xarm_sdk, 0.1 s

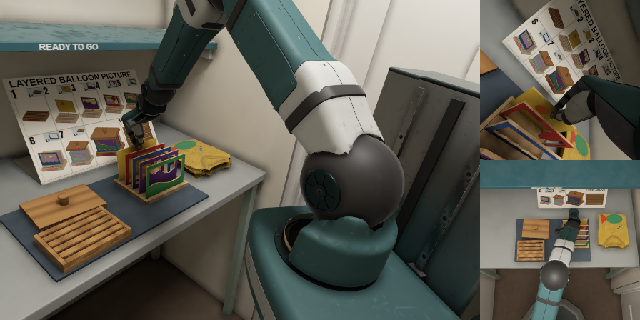R 287 -625 122, -14 -15 -98, 56 -83 5, 0, tips 15 39 125, 16 54 126, 6 44 74. Base. Camera 305 258 534, -33 -83 -44, -94 30 15
arm.set_servo_cartesian([287.5, -625.1, 122.4, 177.1, 11.7, 33.3])
arm.set_gripper_position(0)
arm.move_thumb(15.1, 39.0, 124.7)
arm.move_index(16.2, 54.0, 126.1)
arm.move_middle(6.1, 43.9, 73.5)
base.move(0.0, 0.0, 0.0)

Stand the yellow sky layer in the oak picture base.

arm.set_servo_cartesian([299.9, -616.7, 132.6, 177.8, 10.6, 33.4])
arm.move_thumb(16.1, 46.9, 122.0)
arm.move_index(17.7, 46.1, 123.2)
arm.move_middle(6.1, 43.9, 70.5)
base.move(-0.1, 0.0, 0.0)
